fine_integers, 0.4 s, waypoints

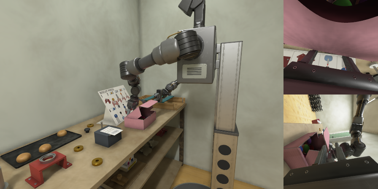R 394 -156 184, 1 100 0, -9 0 100, 28. L 555 -20 65, 26 0 -96, -1 100 0, 79. Base. Camera -63 961 440, 46 -87 -18, -89 -46 -3
39381,-15582,18359,-851,21699,21768,2843,55520,-2031,6459,-129,28758,36,7950,0,0,0

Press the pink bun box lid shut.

39012,-15107,20518,1332,23137,20661,3543,55516,-2039,6470,-129,28755,37,7950,-1,0,0
